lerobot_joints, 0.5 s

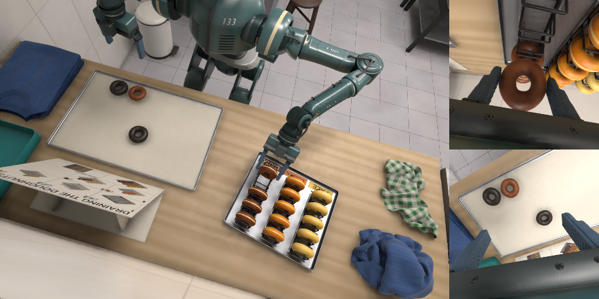R joints 140 42 -109 104 -51 97 -121, 377 -176 1107, 0 0 -100, 0 100 0, 110. L joints 52 97 -59 125 63 -46 38, 450 405 910, 68 -2 -73, 5 100 3, 68. Torso joints 307. Base. Camera 821 337 1738, -40 -11 -91, -45 89 9
{"right_j1.pos": 140.0, "right_j2.pos": 41.8, "right_j3.pos": -108.7, "right_j4.pos": 104.5, "right_j5.pos": -51.1, "right_j6.pos": 97.2, "right_j7.pos": -121.1, "right_grip.pos": 100, "left_j1.pos": 52.4, "left_j2.pos": 97.0, "left_j3.pos": -59.3, "left_j4.pos": 125.5, "left_j5.pos": 63.0, "left_j6.pos": -45.8, "left_j7.pos": 38.4, "left_grip.pos": 62, "t1.pos": 307.0, "forward.pos": 0.0, "left.pos": 0.0, "turn_left.pos": 0.0}

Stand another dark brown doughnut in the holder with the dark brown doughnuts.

{"right_j1.pos": 140.0, "right_j2.pos": 41.8, "right_j3.pos": -108.7, "right_j4.pos": 104.5, "right_j5.pos": -51.1, "right_j6.pos": 97.2, "right_j7.pos": -121.1, "right_grip.pos": 100, "left_j1.pos": 51.0, "left_j2.pos": 97.3, "left_j3.pos": -61.3, "left_j4.pos": 124.6, "left_j5.pos": 60.2, "left_j6.pos": -43.1, "left_j7.pos": 42.5, "left_grip.pos": 61, "t1.pos": 307.0, "forward.pos": 0.0, "left.pos": -0.1, "turn_left.pos": 0.0}
